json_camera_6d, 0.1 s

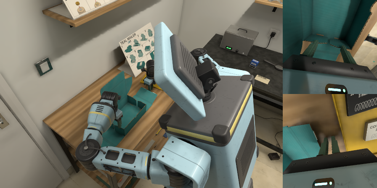R 68 -37 1412, 1 70 71, 57 -59 57, 12. L -160 167 1115, 0 69 72, 82 41 -40, 74. Base. Camera 1802, 1 -70 -72
{"right": {"position": [0.068, -0.037, 1.412], "rotation": [-0.819, -0.407, 0.405, 0.574, -0.587, 0.571], "gripper": 0.012}, "left": {"position": [-0.160, 0.167, 1.115], "rotation": [0.577, -0.589, 0.566, 0.817, 0.414, -0.401], "gripper": 0.074}, "base": [0.000, 0.000, 0.000]}

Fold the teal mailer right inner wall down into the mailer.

{"right": {"position": [0.060, -0.031, 1.410], "rotation": [-0.819, -0.406, 0.406, 0.574, -0.587, 0.571], "gripper": 0.012}, "left": {"position": [-0.159, 0.177, 1.124], "rotation": [0.579, -0.586, 0.568, 0.815, 0.412, -0.407], "gripper": 0.075}, "base": [0.000, 0.000, 0.000]}
